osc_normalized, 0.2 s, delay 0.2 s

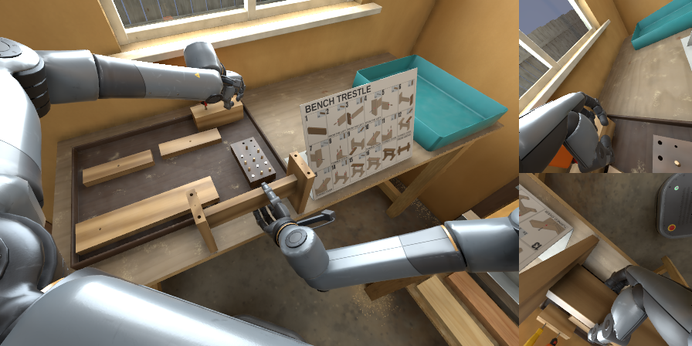R 442 99 945, 74 67 -1, 0 -1 -100, 63, tips 17 5 124, 27 85 125, 6 85 124, -16 85 121. L 712 284 1014, 3 1 -100, -100 8 -3, 7, tips 17 -30 107, 25 -62 109, 6 -44 75, -13 -40 66. Base. Camera 120 20 1498, 57 17 -80, 29 -96 0

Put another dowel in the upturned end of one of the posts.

[0.000, 0.000, 0.000, 0.000, 0.000, 0.000, -0.01, 0.000, 0.000, 0.000, 0.000, 0.000, 0.000, 0.000, 0.000, 0.000, 0.006, 0.000, 0.001, -0.055, -0.051, -0.091, 0.002, 0.002, -0.116, 0.85, 0.000, 0.000, 0.000, 0.000, 0.000, 0.000, 0.000, 0.000, 0.000, 0.000, 0.000, 0.000, 0.000, 0.000, 0.000]
